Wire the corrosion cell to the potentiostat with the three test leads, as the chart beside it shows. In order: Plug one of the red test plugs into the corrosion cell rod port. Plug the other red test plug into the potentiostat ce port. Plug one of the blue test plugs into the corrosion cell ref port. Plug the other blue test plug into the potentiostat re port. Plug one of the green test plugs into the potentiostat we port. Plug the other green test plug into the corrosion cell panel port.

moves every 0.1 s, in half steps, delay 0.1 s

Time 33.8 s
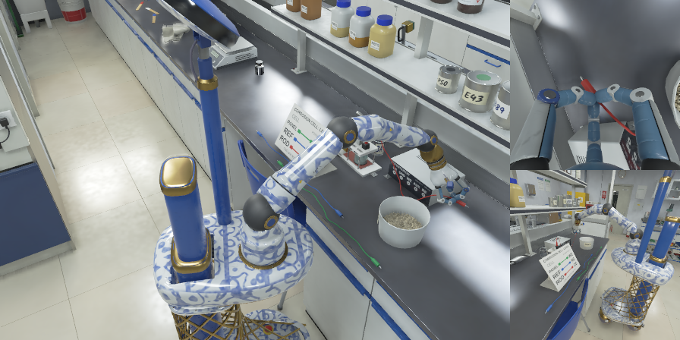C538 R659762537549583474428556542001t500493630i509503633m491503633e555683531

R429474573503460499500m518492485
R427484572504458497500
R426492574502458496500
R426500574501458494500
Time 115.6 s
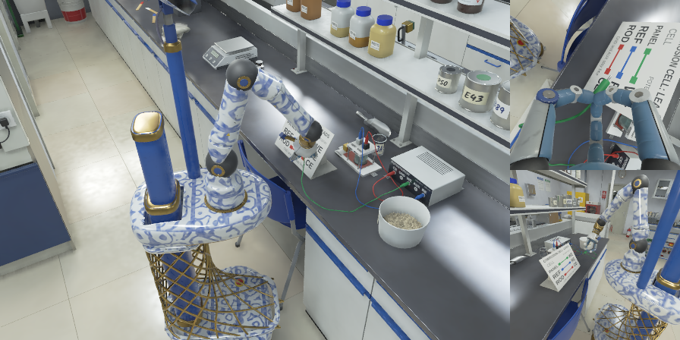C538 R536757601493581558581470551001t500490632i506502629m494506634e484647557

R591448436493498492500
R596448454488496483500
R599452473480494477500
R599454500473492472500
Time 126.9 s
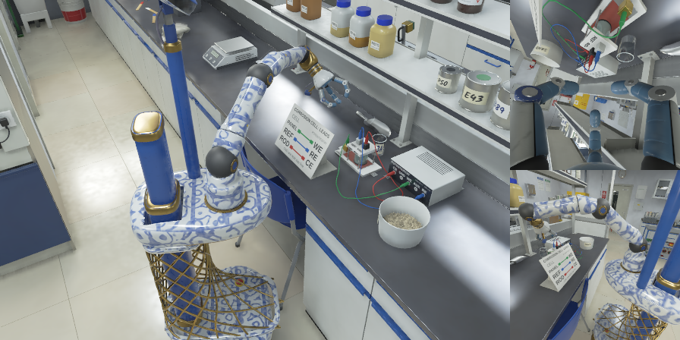C538 R577729654559563449573486567058t500464639i532519640m467519641e497681619

R439450485503502503500t500483505i514508504m486508504
R449464487503502503500
R460474490
R470482493m498501500
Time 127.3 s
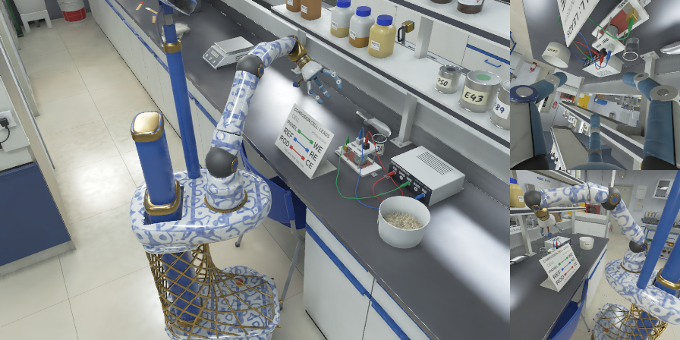C538 R565719651558565451573485566094t500445647i548527647m453528647e489669612

R480488495
R490494498
hold
hold
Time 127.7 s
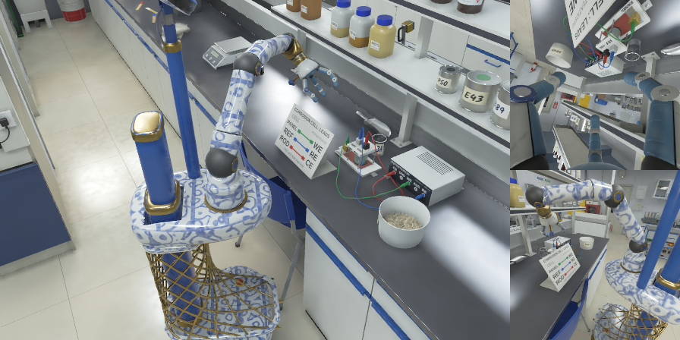C538 R561717650557565451574486566096t500444646i548528647m452528647e486667610

hold
hold
hold
hold
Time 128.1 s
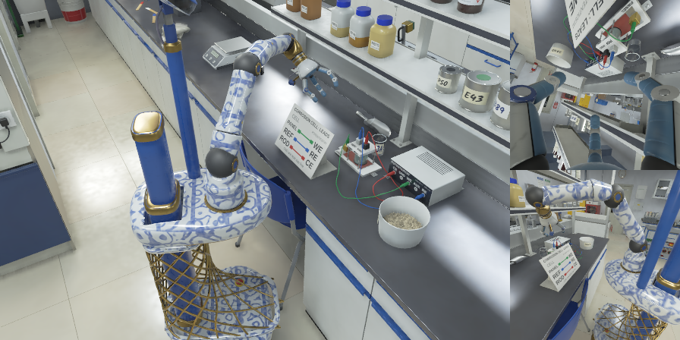C538 R561717650557565450574486566096t500444646i548528647m452528647e486667611

hold
hold
hold
hold
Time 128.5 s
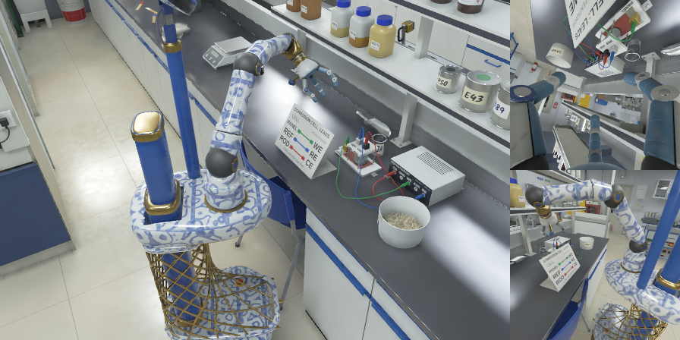C538 R561717650557565450574486566096t500444646i548528647m452528647e486667611

done
